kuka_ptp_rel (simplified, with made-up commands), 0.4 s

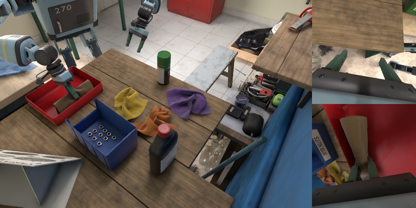R joints 109 46 -95 94 -112 58 -52, 623 -235 51, 42 13 -90, -86 -26 -44, 19. L joints 91 66 -83 121 89 -50 -30, 432 199 38, 12 -55 -83, -98 -20 -1, 88. Torso joints 401. Base. Camera 1390 -309 750, -54 38 -75, 58 81 -1

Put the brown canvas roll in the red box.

R: PTP_REL {A1 -1.78, A2 2.53, A3 -1.36, A4 3.88, A5 -8.49, A6 -6.06, A7 5.91}
R: GRIP(14.6)
L: PTP_REL {A1 -0.05, A2 -0.02, A3 -0.03, A4 -0.04, A5 -0.02, A6 0.03, A7 -0.02}
